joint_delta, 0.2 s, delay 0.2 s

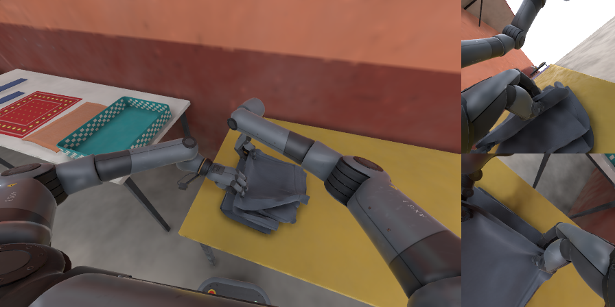R joints 66 15 -63 63 65 -86 -22, 601 -8 272, -11 -57 -81, 17 80 -58, 3, tips 17 40 122, 25 59 124, 6 60 124, -13 55 122. L joints 40 60 -59 106 140 -47 -89, 424 28 278, -9 -56 -83, 15 81 -57, 3, tips 17 -40 122, 25 -59 124, 6 -60 125, -13 -56 122. Torso joints 688. Base. Head 9 49. Camera 128 12 829, 65 10 -75, 15 -99 0

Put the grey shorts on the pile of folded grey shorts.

R513458489441497515492497t503523489i499484493m500492496r500499499 L479497514472511470473497t504476489i499515494m500510496r500501499 E500500
